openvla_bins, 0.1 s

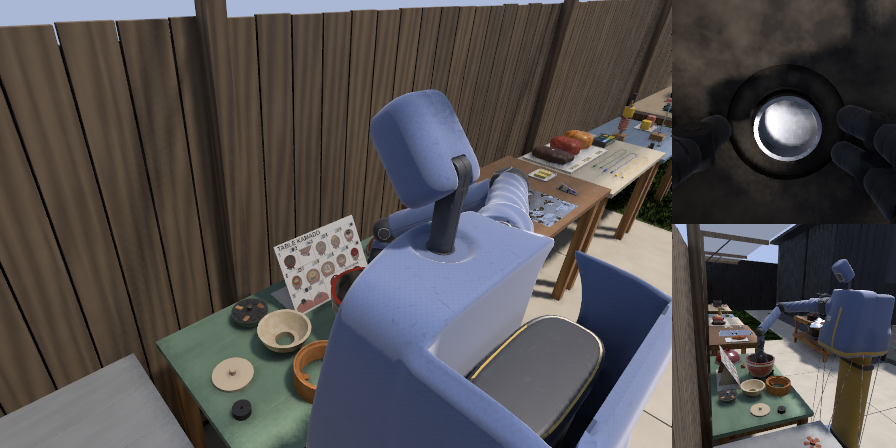R 119 343 1652, -14 88 46, -46 -47 76, 79, tips 0 -52 177, 15 49 178, -15 49 179. Base. Camera 1211, 3 -86 -51

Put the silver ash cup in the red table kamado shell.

129 113 119 128 128 128 209 128 123 128 128 135 128 128 133 128 128 128 128
